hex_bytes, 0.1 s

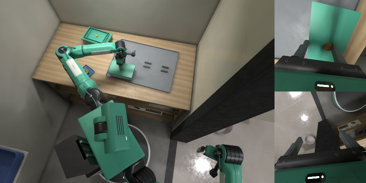R 363 922 25, 0 100 0, -90 0 44, 110. L -133 1141 707, -2 99 -10, -27 -10 -96, 68. Base. Camera 2014, -1 92 39, 100 1 0

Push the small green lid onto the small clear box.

8057FF7FF8008008000008007FE82D800800800BE7800800800
